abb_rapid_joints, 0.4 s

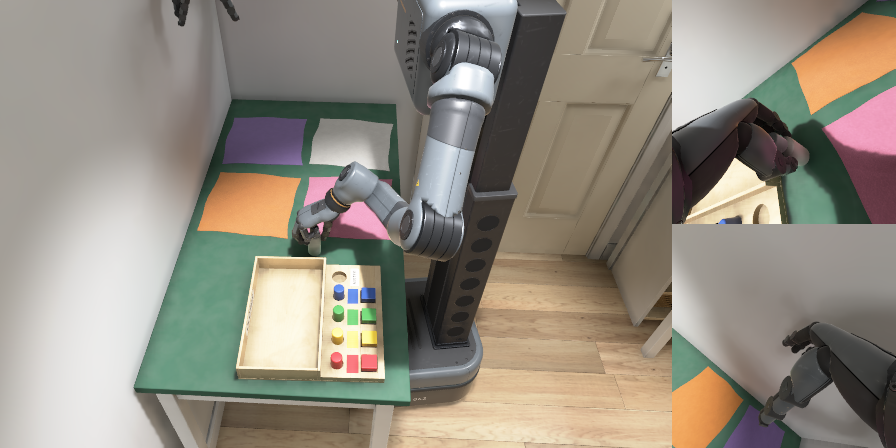R joints 61 67 -31 108 -114 91 -134, 553 -159 527, 0 0 -100, 100 0 0, 96, tips 17 -13 122, 29 106 123, 6 107 125, -18 107 121. L joints 19 52 -89 114 -19 -66 103, 346 112 66, -1 1 -100, -100 0 1, 27, tips 16 -23 124, 25 -67 125, 6 -66 124, -13 -42 57. Torso joints 849. Base. Camera 378 1017 1051, -7 -69 -72, -100 10 0
T_ROB_R: MoveAbsJ [61.4,67.3,-31.3,108.0,-113.9,91.1,-134.4], vmax, fine, tool0;
T_ROB_R: g_MoveTo 96.0;
T_ROB_R: Set_thumb [16.8,-12.7,121.9];
T_ROB_R: Set_index [29.1,106.0,123.5];
T_ROB_R: Set_middle [5.6,107.0,124.6];
T_ROB_R: Set_ring [-18.0,106.8,121.1];
T_ROB_L: MoveAbsJ [18.7,52.4,-88.9,114.0,-19.4,-65.7,103.2], vmax, fine, tool0;
T_ROB_L: g_MoveTo 26.8;
T_ROB_L: Set_thumb [16.5,-23.3,123.6];
T_ROB_L: Set_index [25.4,-67.4,125.2];
T_ROB_L: Set_middle [5.6,-65.8,124.2];
T_ROB_L: Set_ring [-13.5,-42.0,57.2];
Set_torso [849.5];
Set_base [0.0,0.0,0.0];

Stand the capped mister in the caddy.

T_ROB_R: MoveAbsJ [61.5,67.3,-31.3,107.9,-113.9,91.1,-134.4], vmax, fine, tool0;
T_ROB_L: MoveAbsJ [19.9,56.5,-87.9,122.9,-16.7,-70.0,100.5], vmax, fine, tool0;
T_ROB_L: g_MoveTo 12.1;
T_ROB_L: Set_thumb [17.5,-31.5,122.3];
T_ROB_L: Set_index [24.4,-61.6,123.9];
T_ROB_L: Set_middle [5.6,-63.0,123.3];
T_ROB_L: Set_ring [-13.2,-41.4,57.5];
